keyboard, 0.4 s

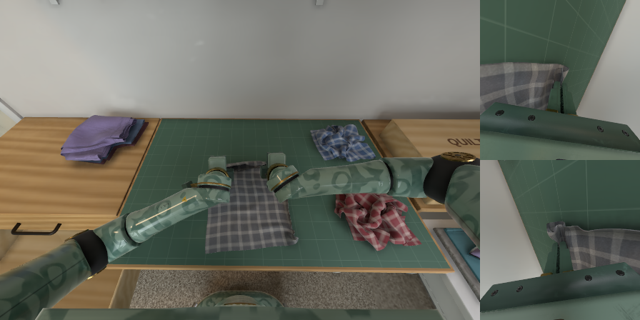R 103 499 377, -3 64 77, 3 77 -64, 2. L -66 499 364, -2 64 77, -3 -77 64, 2. Base. Head 0 52. Camera 1323, 0 78 62, 100 0 0

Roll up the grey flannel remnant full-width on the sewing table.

R> d1 r2 s14 i2 z2 L> d1 r2 s15 i2 z2
